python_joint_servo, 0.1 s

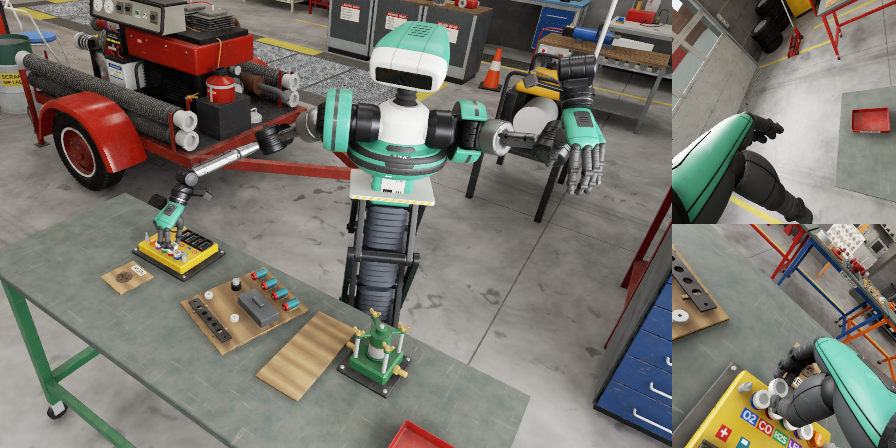R joints -48 42 53 83 74 -47 -23, 197 -703 108, 0 0 -100, 90 -43 0, 19, tips 15 30 124, 24 64 125, 6 64 125, -10 42 56, -22 42 51. L joints 106 39 -51 71 61 -108 27, 537 288 643, 0 0 -100, -99 -12 0, 96, tips 15 12 123, 21 -106 124, 4 -106 125, -13 -107 122, -28 -104 102. Torso joints 443. Base. Camera 1498 -176 1103, -83 0 -55, -5 100 7
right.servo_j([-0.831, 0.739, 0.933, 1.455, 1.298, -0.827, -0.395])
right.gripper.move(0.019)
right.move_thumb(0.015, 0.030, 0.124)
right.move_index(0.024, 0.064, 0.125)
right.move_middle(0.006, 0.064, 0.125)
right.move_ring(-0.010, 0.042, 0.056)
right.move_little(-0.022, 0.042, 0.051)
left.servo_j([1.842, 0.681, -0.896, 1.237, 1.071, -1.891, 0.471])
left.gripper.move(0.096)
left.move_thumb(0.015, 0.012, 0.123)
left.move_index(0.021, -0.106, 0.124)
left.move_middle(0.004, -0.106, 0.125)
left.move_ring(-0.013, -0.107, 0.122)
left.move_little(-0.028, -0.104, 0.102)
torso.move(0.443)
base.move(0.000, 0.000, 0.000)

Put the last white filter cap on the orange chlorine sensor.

right.servo_j([-0.792, 0.775, 0.978, 1.266, 1.387, -0.850, -0.560])
right.gripper.move(0.004)
right.move_thumb(0.017, 0.042, 0.121)
right.move_index(0.022, 0.058, 0.123)
right.move_middle(0.006, 0.059, 0.124)
right.move_ring(-0.010, 0.043, 0.056)
right.move_little(-0.021, 0.041, 0.051)
